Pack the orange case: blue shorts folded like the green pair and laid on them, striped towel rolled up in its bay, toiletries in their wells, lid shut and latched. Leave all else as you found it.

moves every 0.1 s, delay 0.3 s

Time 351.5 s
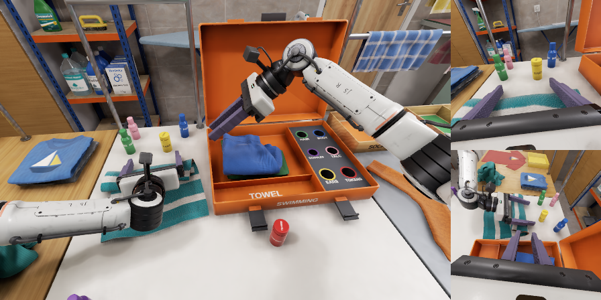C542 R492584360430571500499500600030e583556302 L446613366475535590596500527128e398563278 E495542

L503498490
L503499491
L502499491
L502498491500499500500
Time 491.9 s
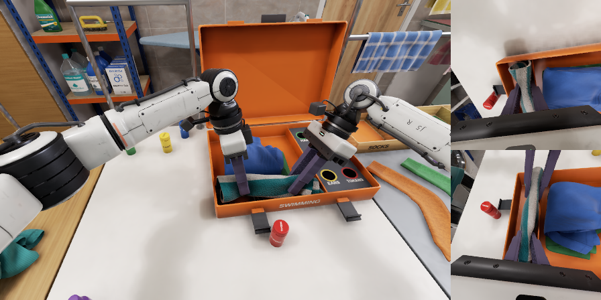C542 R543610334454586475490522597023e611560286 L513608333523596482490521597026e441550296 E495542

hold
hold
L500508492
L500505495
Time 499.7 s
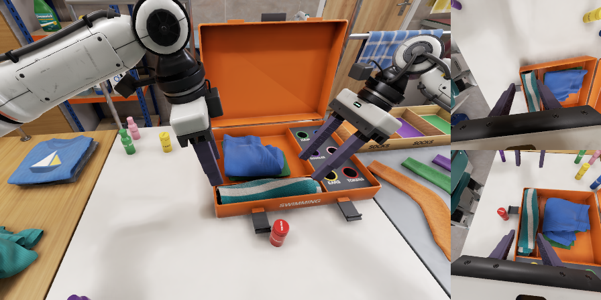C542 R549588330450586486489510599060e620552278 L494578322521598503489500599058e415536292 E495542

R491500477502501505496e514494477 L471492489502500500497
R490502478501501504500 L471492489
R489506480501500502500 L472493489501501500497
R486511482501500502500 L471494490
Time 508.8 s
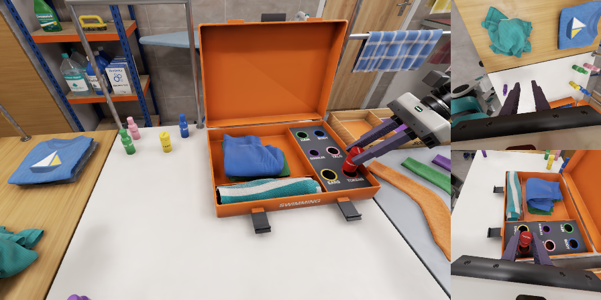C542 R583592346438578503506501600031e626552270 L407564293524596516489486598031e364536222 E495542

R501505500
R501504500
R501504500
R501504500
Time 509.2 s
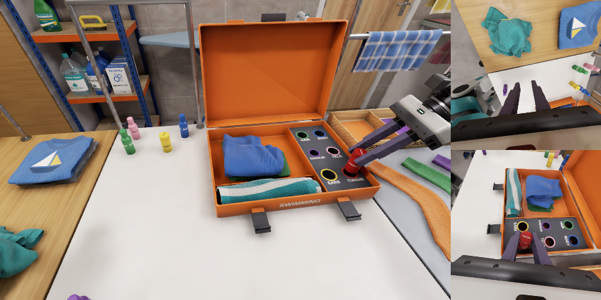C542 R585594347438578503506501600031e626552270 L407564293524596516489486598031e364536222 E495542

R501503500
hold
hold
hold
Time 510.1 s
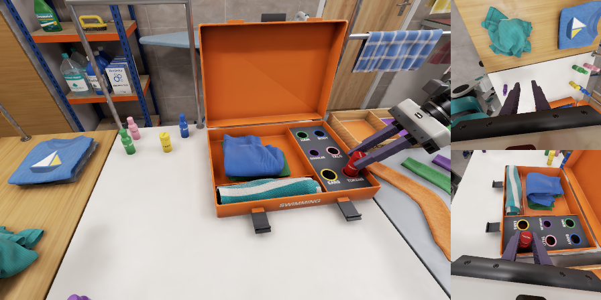C542 R585597347438579503506501600031e626553270 L407564293524596516489486598031e364536222 E495542

R500503500
R500504500
R500504500
hold
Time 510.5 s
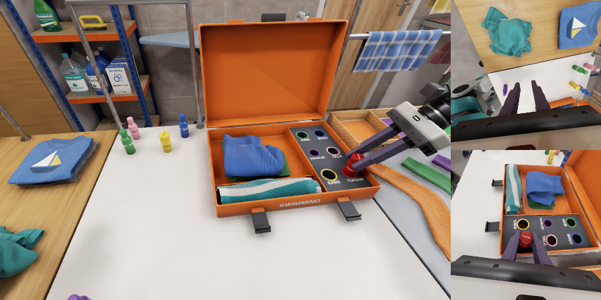C542 R585598347438579503506501600031e626553270 L407564293524596516489486598031e364536222 E495542

hold
hold
R500502500
R500504500
R500504500
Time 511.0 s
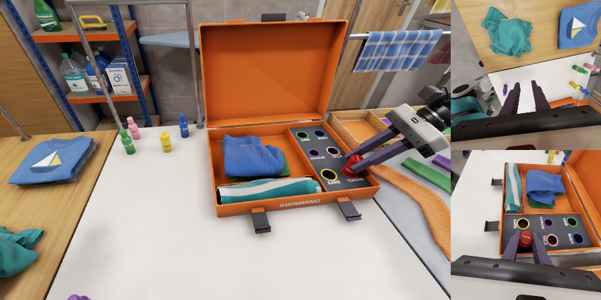C542 R585600347438579503506501600031e626554270 L407564293524596516489486598031e364536222 E495542

R500504500
R500504500
R500504501
R500504501
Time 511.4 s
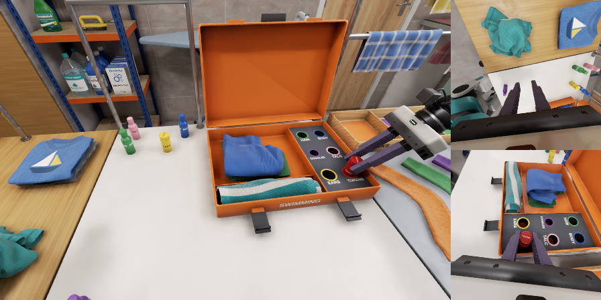C542 R585601347438579503506501600031e626554269 L407564293524596516489486598031e364536222 E495542

R500504500
R500503500
hold
hold
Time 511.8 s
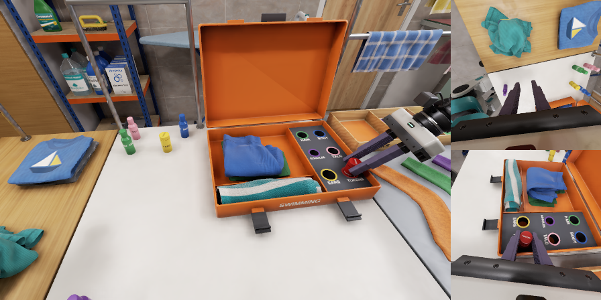C542 R585603347438579503506501600031e626555270 L407564293524596516489486598031e364536222 E495542

hold
R500501500
R500502500
R500502500
R500502500
hold
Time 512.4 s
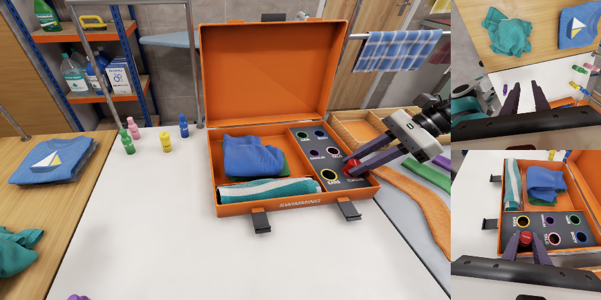C542 R585604347438579503506501600031e626555270 L407564293524596516489486598031e364536222 E495542

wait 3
R500501500500500500508
hold
R500501500500500500513
hold
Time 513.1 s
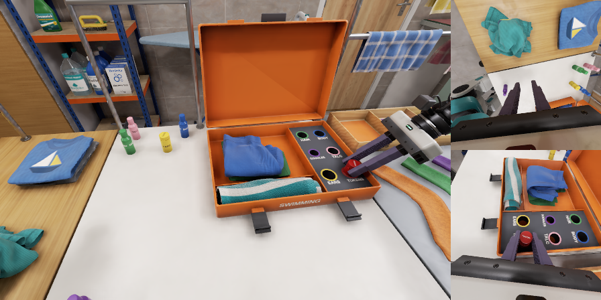C542 R585605347438579503506501600031e626555270 L407564293524596516489486598031e364536222 E495542

R500499500
R501497500
R503494500
R506491499
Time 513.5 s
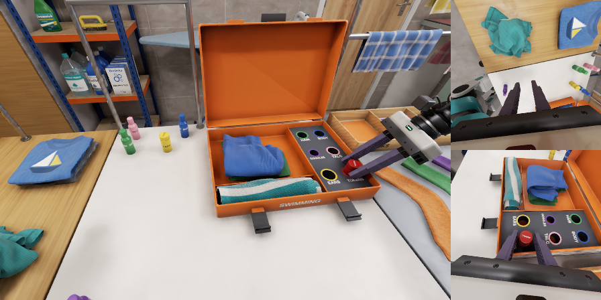C542 R585605347438579503506501600044e626555269 L407564293524596516489486598031e364536222 E495542

R509487499
R511484500
R511483500
R507490499
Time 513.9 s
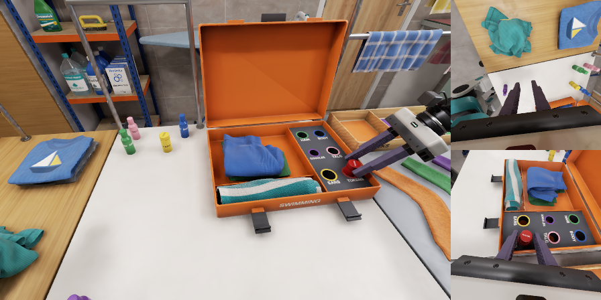C542 R587602346438579503506501600044e626555269 L407564293524596516489486598031e364536222 E495542

R502497500
hold
hold
R490490495
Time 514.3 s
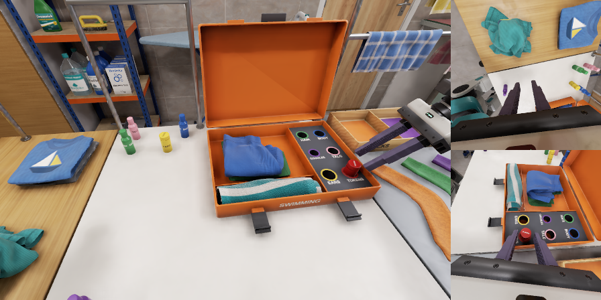C542 R591596346438579504506500600044e627552270 L407564293524596516489486598031e364536222 E495542

R479479490
R475475489
R475475489500499500500
R475478489
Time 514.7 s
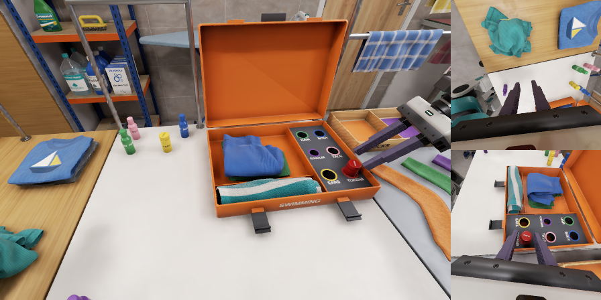C542 R588593345438579503506501600044e627552269 L407564292524596516489486598031e364536221 E495542

R475481488
R474486488500499500500
R473490488
R471494487
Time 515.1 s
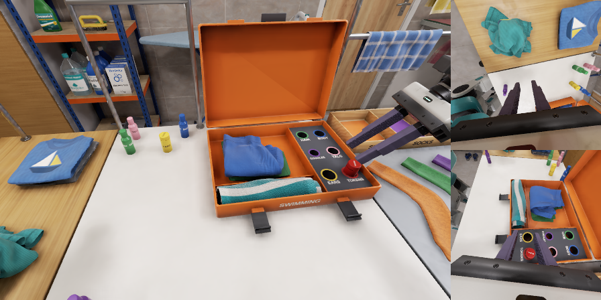C542 R576583340439579503505500600044e629549266 L407564293524596516489486598031e364536222 E495542

R471497486500499501500
R470498486
R469498486
R468498485
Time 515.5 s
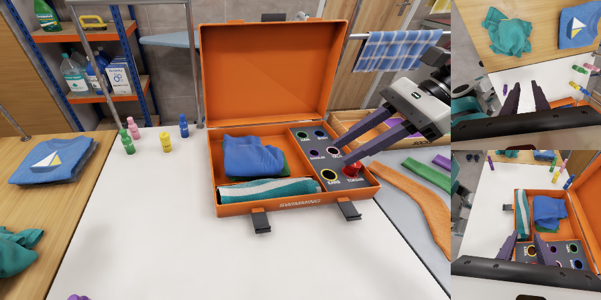C542 R566579335439579503505500600044e630549265 L407564293524596516489486598031e364536222 E495542

R467498485
R467498485e497499506
R467498485
R466499484500499501500
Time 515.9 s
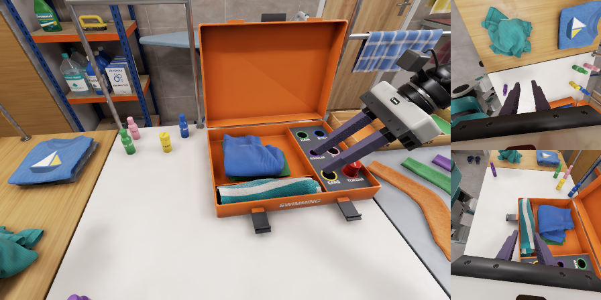C542 R550578328439579502504500600044e629550266 L407564293524596516489486598031e364536222 E495542

R465499483
R466499483
R465498483
R465499484500499500500
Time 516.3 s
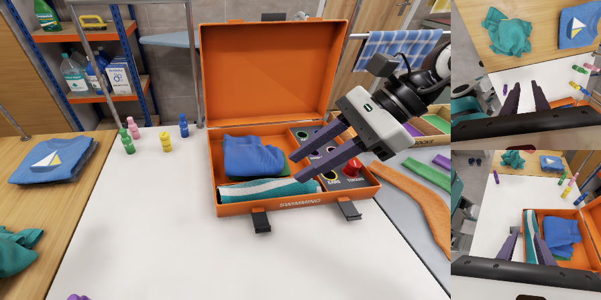C542 R536577322439579502503500600044e627550270 L407564293524596516489486598031e364536222 E495542

R465499484
R466499483
R466499483
R467500483
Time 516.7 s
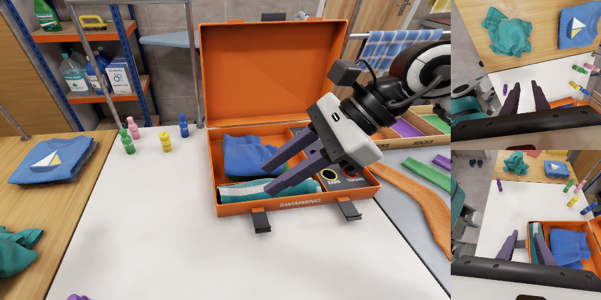C542 R521577314439579502503500600044e622552277 L407564293524596516489486598031e364536222 E495542

R467499483500499501500
R468499483
R468499484
R469499484
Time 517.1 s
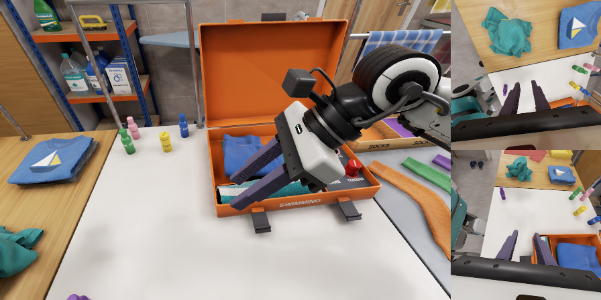C542 R504577305439579501502500600044e613553286 L407564293524596516489486598031e364536222 E495542

R471500484500499500497
R472501484
R472502484
R472503483
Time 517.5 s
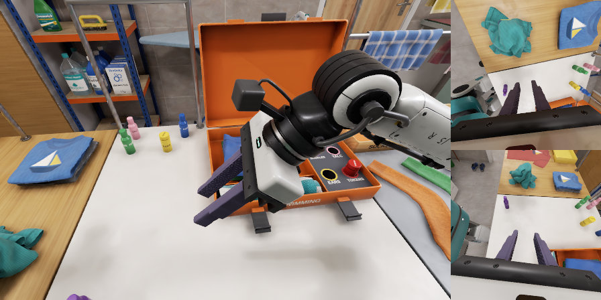C542 R490576298439579501501500600044e601553294 L407564293524596516489486598031e364536222 E495542

R473504484
R474506484
R474507484
R474508484
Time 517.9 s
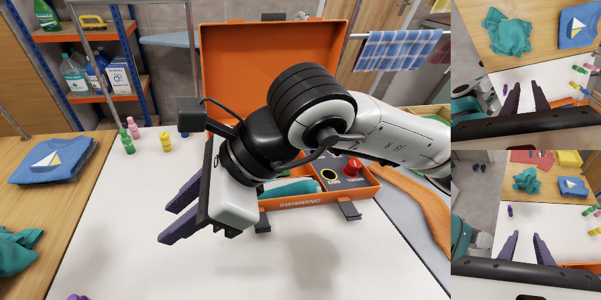C542 R478577292439579500501500600041e588553301 L407564293524596516489486598031e364536222 E495542

R475510484
R476511484500499500500
R476511483
R476511483
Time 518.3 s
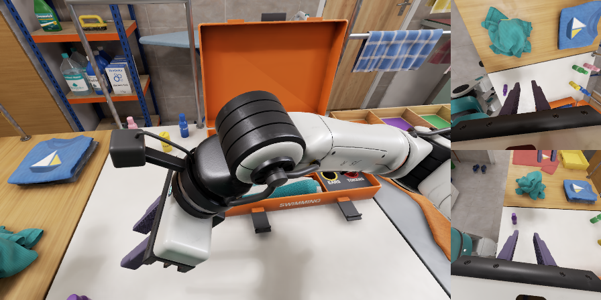C542 R465581284439579500501500600041e575554304 L407564293524596516489486598031e364536222 E495542

R476512484500500501500
R477512484
R479511485
R487507490
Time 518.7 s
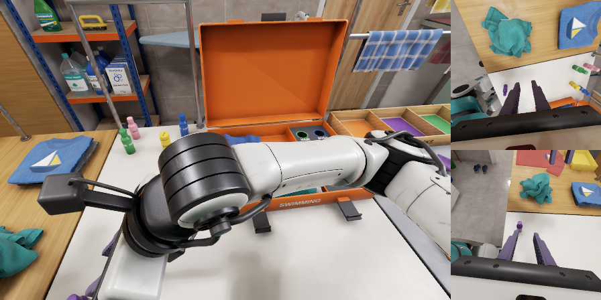C542 R456586277439579500500500600041e562556305 L407564293524596516489486598031e364536222 E495542

hold
L500500500
hold
R499501500500499500497
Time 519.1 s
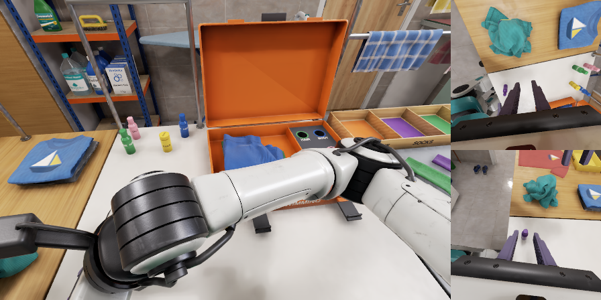C542 R447590271439579500500500600041e553558304 L407564293524596516489486598031e364536222 E495542

R495506500
R491512499
R490514499
R490513500500501500496
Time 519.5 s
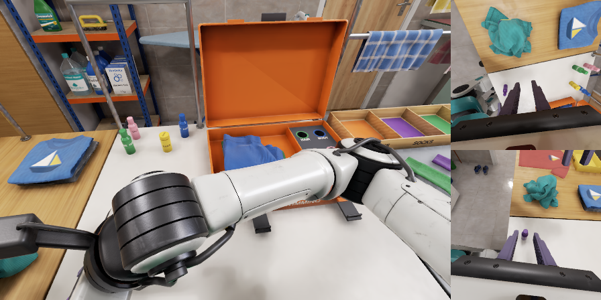C542 R447591271438579499499500600041e553559304 L407564292524596516489486598031e364536222 E495542

R491511500
R493510500
R494508500
R495506499500500500496
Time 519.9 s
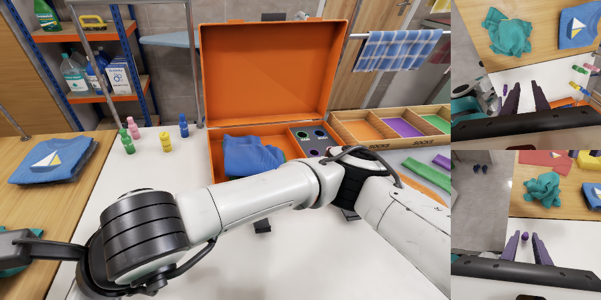C542 R442597271439579500500500600034e550561303 L407564292524596516489486598031e364536222 E495542

R496504500
R498503500
hold
hold
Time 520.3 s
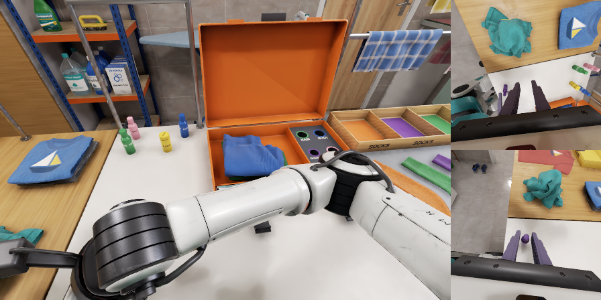C542 R440600270439579500500500600030e548563302 L407564292524596516489486598031e364536222 E495542

R500500500500500500496
hold
R500500500500500500496
hold
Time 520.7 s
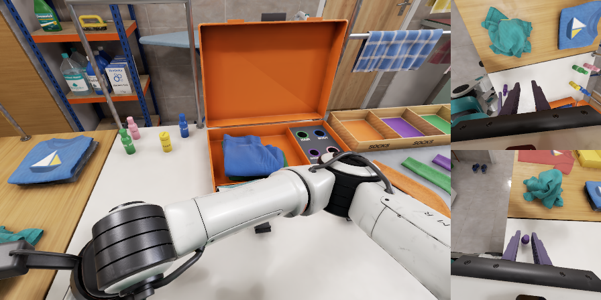C542 R439601270439579500500500600026e547563301 L407564292524596516489486598031e364536222 E495542

R500500500500500500496
hold
R500500500500500500496
hold
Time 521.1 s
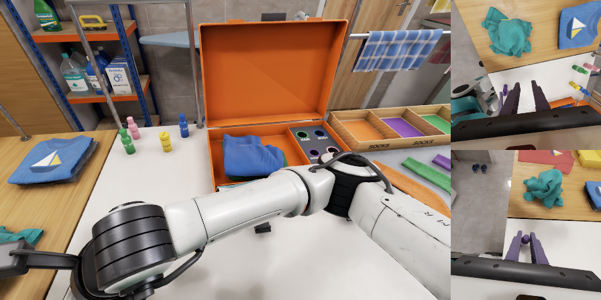C542 R439601270439579500500500600018e547563301 L407564292524596516489486598031e364536222 E495542

R500501500500500500496
hold
hold
hold
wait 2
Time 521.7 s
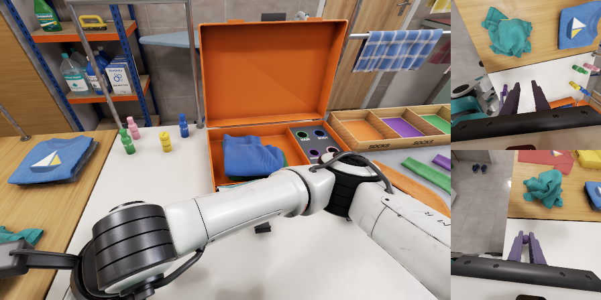C542 R439600271438579500500500600015e547563301 L407564292524596516489486598031e364536222 E495542

hold
R500497500
R500492501
R500488501
R501488501
R501488501
R502487502
R505486504e504489504
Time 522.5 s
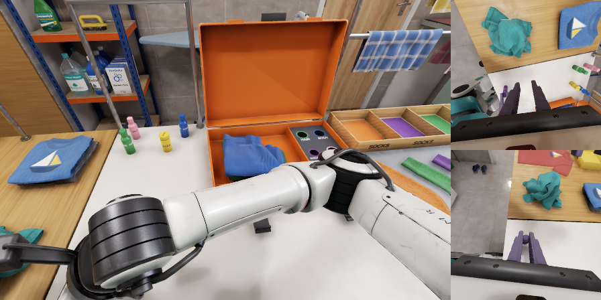C542 R439597271439579500500500600015e547562302 L407564292524596516489486598031e364536222 E495542

R508484506
R512481509
R516480512
R520481515
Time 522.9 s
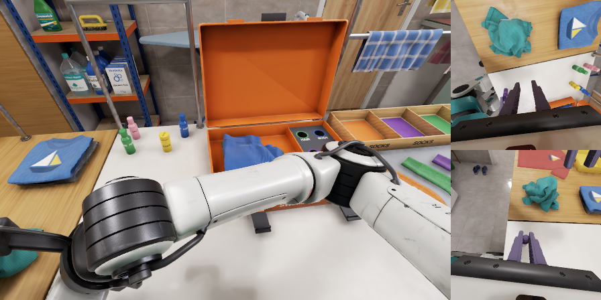C542 R441592272439579500500500600015e548558303 L407564292525596516489486598031e364536222 E495542

R522482517
R523485517
R523489516
R522493517
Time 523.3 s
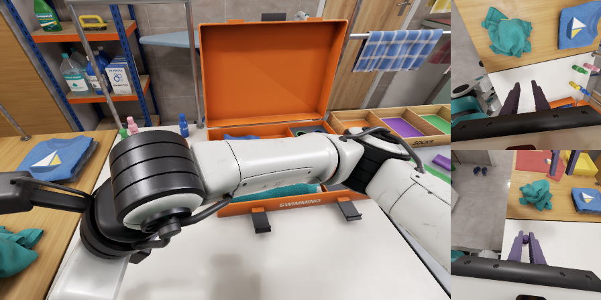C542 R448583277438579500500500600015e555554305 L407564292525596516489486598031e364536222 E495542

R522495517
R523496517500501500500
R524497517
R525497518
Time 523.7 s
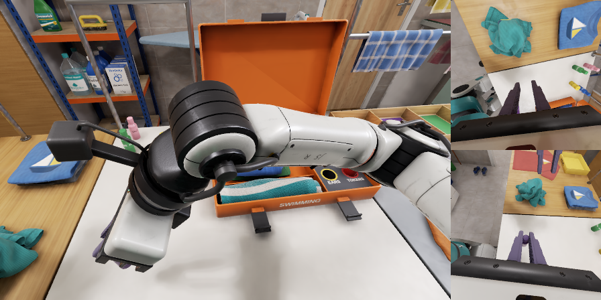C542 R458578285438579500500500600015e566552306 L407564292525596516489486598031e364536222 E495542

R525497519500501499500
R526497519
R527497520500501500500
R528497520
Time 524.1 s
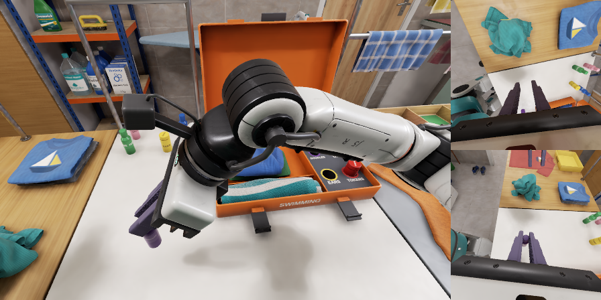C542 R469576292438579500501500600015e579553304 L407564292525596516489486598031e364536222 E495542

R528498521
R528498521500501499500
R528498521
R528499521500501500500
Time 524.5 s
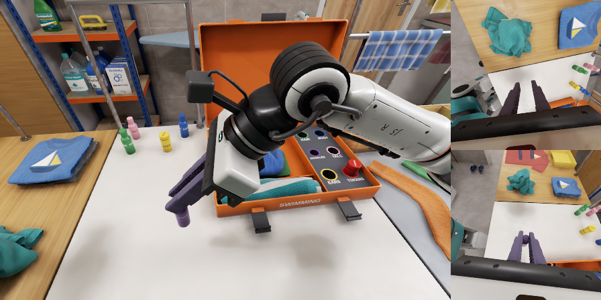C542 R481574301438579501502500600015e591553300 L407564292525596516489486598031e364536222 E495542

R529499521
R529498522
R528499522500501499500
R528500521
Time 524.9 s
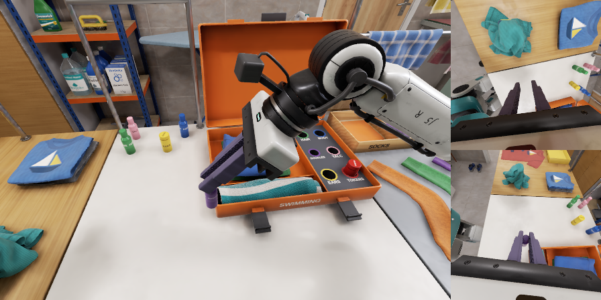C542 R494574311438579502503500600015e601553295 L407564292525596516489486598031e364536222 E495542

R527500521
R527499521500501500500
R527500521
R527500522500501500500
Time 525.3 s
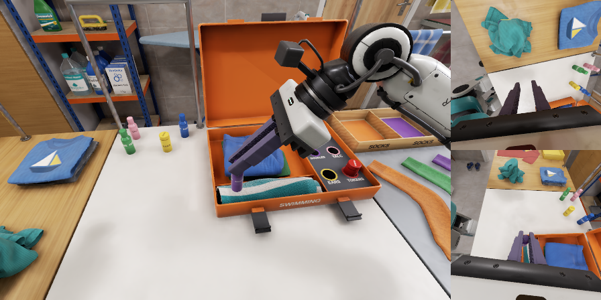C542 R507573320439579502504500600015e609553289 L407564292525596516489486598031e364536222 E495542

R527501522501502500500
R528502522
R528502523500502499500
R528502524500503499500
